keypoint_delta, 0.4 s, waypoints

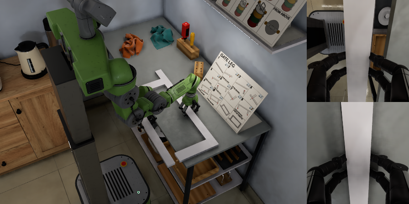R 207 1449 1275, 0 100 0, 90 0 45, 38, tips 19 -26 145, 18 28 145, -18 28 145, -18 -26 145. L -55 1437 1173, 0 100 0, 90 0 44, 38, tips 18 26 145, 18 -27 145, -18 -27 145, -18 27 145. Base. Camera 1463, -1 73 68, 100 1 0

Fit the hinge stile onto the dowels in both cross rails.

R533498516513500506486501493t499546470i500439452m500440452r500558455 L529502515486500494513500506t500456476i501560450m501560450r501441456 B500500500
